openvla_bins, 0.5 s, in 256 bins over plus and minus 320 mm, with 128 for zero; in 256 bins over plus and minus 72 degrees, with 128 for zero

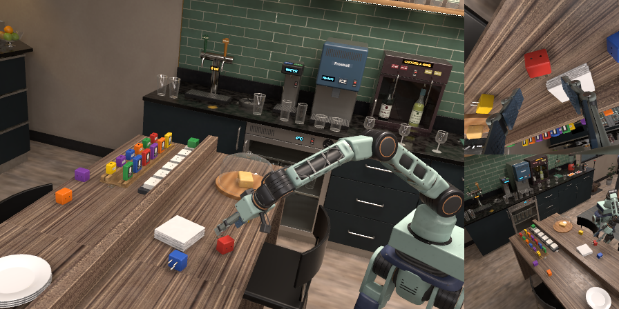R -7 230 1387, -50 52 69, -73 17 -66, 74. Base. Camera 842, 12 -91 -39

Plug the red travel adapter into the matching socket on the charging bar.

128 137 129 149 125 148 137 128 128 128
